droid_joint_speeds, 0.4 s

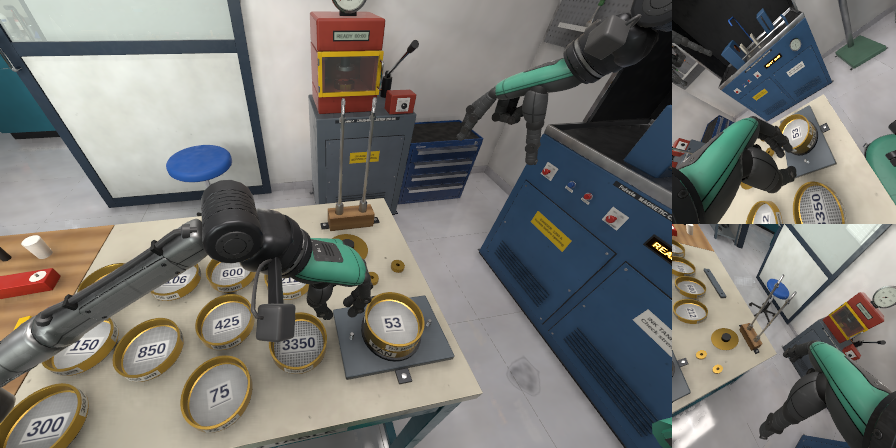R joints 56 62 -16 96 81 -92 -10, 514 -367 1108, -1 0 -100, 87 49 -1, 96, tips 15 -12 123, 24 105 124, 6 106 125, -10 40 66, -21 39 60. L joints 56 28 -59 123 64 -77 -1, 344 -67 954, 1 -2 -100, -17 99 -2, 20, tips 15 -30 125, 24 -64 125, 6 -64 125, -10 -40 66, -22 -39 59. Torso joints 261. Base. Camera 132 -16 1321, 72 -15 -68, -18 -98 2

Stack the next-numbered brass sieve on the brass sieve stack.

[0.00, 0.00, 0.00, 0.00, 0.00, 0.00, 0.00, 0.00, 0.000, 0.000, 0.000, 0.000, 0.000, 0.000, 0.000, 0.000, 0.000, 0.000, 0.000, 0.000, 0.000, 0.000, 0.000, -0.24, 0.55, 0.14, 0.17, 0.61, 0.08, -1.04, 0.79, 0.000, 0.000, 0.000, 0.000, 0.000, 0.000, 0.000, 0.000, 0.000, 0.000, 0.000, 0.000, 0.000, 0.000, 0.000, 0.000, 0.000, 0.000, 0.000]
